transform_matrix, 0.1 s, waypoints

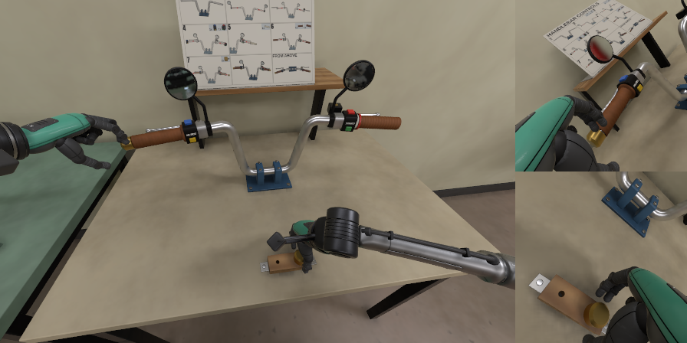R 366 -93 40, -21 -4 -98, 96 17 -21, 54, tips 15 12 124, 23 81 125, 6 82 125, -10 41 66, -22 40 59. L 475 351 277, 44 -16 -88, -83 30 -47, 51, tips 15 -14 125, 24 -79 126, 6 -80 125, -10 -40 66, -21 -40 60. Base. Head 3 34. Camera 142 5 524, 75 4 -66, 5 -100 -1
right matrix: -0.179 0.962 -0.207 0.366 0.984 0.175 -0.038 -0.093 0.000 -0.211 -0.978 0.040; gripper: 0.054; thumb: 0.015 0.012 0.124; index: 0.023 0.081 0.125; middle: 0.006 0.082 0.125; ring: -0.010 0.041 0.066; little: -0.022 0.040 0.059
left matrix: -0.341 -0.828 0.444 0.475 -0.940 0.301 -0.162 0.351 0.001 -0.473 -0.881 0.277; gripper: 0.051; thumb: 0.015 -0.014 0.125; index: 0.024 -0.079 0.126; middle: 0.006 -0.080 0.125; ring: -0.010 -0.040 0.066; little: -0.021 -0.040 0.060
base: 0.000 0.000 0.000
head: 0.050 0.601

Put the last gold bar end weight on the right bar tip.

right matrix: -0.196 0.959 -0.203 0.367 0.981 0.193 -0.039 -0.092 0.002 -0.206 -0.978 0.039; index: 0.024 0.081 0.125; little: -0.021 0.040 0.059
left matrix: -0.341 -0.828 0.444 0.474 -0.940 0.301 -0.162 0.350 0.001 -0.473 -0.881 0.277; thumb: 0.016 -0.014 0.125; index: 0.024 -0.080 0.126; middle: 0.006 -0.081 0.125
head: 0.049 0.605
